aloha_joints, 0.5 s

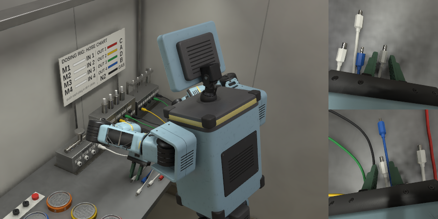R joints 96 48 -111 105 53 -86 135, 469 -350 21, 19 -47 -86, -93 -38 0, 27. L joints 101 21 -120 113 -95 90 22, 312 177 17, -15 48 -87, 96 29 0, 27. Torso joints 488. Base. Camera -715 1054 1218, 60 -62 -51, -70 -71 4
[1.769, 0.369, -2.103, 1.979, -1.657, 1.579, 0.375, 0.25, 1.680, 0.834, -1.936, 1.830, 0.929, -1.506, 2.348, 0.25, 0.488, 0.000, 0.000, 0.000]

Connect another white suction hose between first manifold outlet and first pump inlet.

[1.767, 0.368, -2.104, 1.978, -1.660, 1.577, 0.376, 0.03, 1.678, 0.833, -1.936, 1.828, 0.926, -1.505, 2.349, 0.02, 0.488, 0.000, 0.000, 0.000]
